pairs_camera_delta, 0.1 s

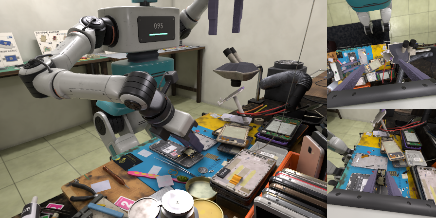R 81 99 615, 50 52 69, 69 24 -68, 33. L 197 -253 714, 3 93 36, 71 -27 65, 128. Camera 341, -3 -93 -36

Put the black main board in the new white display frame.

R: position x=+0 y=-4 z=-1 grip=-2 | L: position x=+0 y=+0 z=+0
